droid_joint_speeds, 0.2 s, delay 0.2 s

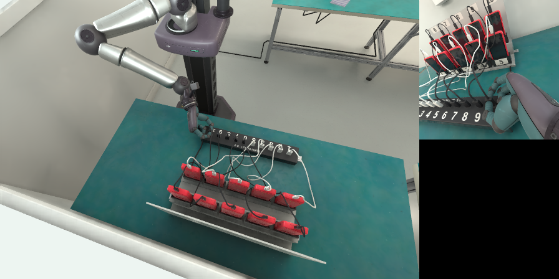R joints 42 95 47 125 -22 -46 -1, 433 235 49, 9 84 -54, 99 -14 -4, 0, tips 17 37 106, 21 55 108, 6 45 63, -11 43 56, -22 42 50. Torso joints 744. Base. Camera 796 372 754, -42 -18 -89, -28 96 -6

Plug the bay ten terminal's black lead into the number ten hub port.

[0.00, 0.00, 0.00, 0.00, 0.00, 0.00, 0.00, 0.99, 0.002, 0.019, -0.010, 0.005, -0.018, -0.015, 0.000, 0.000, 0.000, 0.000, 0.000, 0.000, 0.000, 0.000, 0.000, 0.000, 0.000, 0.000, 0.00]
